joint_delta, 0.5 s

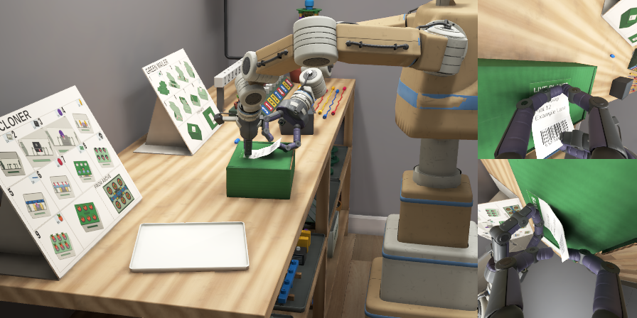R joints 83 7 -104 92 -18 -20 -46, 428 140 911, 33 76 -56, -78 -12 -62, 13, tips 0 -14 130, 0 16 131. L joints 102 32 -121 86 -30 20 -101, 498 141 890, 16 -55 -82, 23 -79 58, 0, tips 0 14 146, 0 1 142. Torso joints 475. Base. Camera 89 1856 1409, 23 -93 -29, -97 -24 0

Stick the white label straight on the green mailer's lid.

R657424287478636582714505t500497500i500503500 L487498499493510499494502t500497499i500492503 B500500500
